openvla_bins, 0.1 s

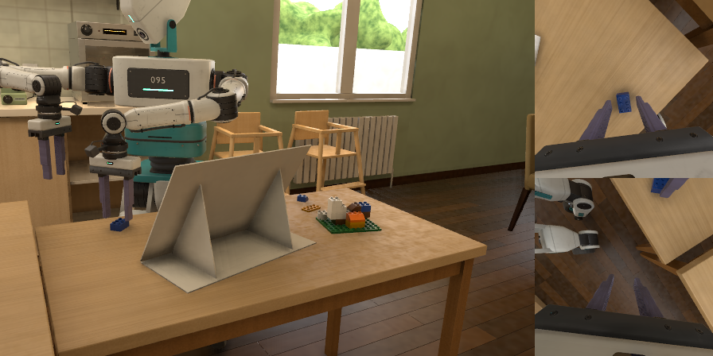R -641 -15 1377, -4 97 26, -25 24 -94, 46. L -415 101 1268, -4 96 26, -97 -10 22, 56. Base. Camera 482, 4 -97 -26

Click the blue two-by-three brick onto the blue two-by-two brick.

128 128 128 128 128 128 92 128 133 129 128 128 128 112 128 128 128
